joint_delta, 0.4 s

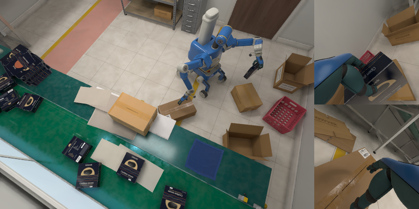R joints 47 121 -107 128 -140 57 -32, 202 -599 261, 0 0 -100, -17 -99 0, 96, tips 15 -12 123, 21 106 124, 4 106 125. L joints 75 67 -33 118 76 -101 58, 522 177 620, -1 1 -100, -100 5 1, 54, tips 15 -16 125, 20 -88 128, 5 -81 126. Torso joints 27. Base. Camera 741 -1368 2130, -35 24 -90, 64 77 -5

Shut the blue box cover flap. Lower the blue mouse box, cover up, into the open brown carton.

Rt500500500i500500500m500500500 L594460362439541458666485t499485498i500497499m500513497 B500500500
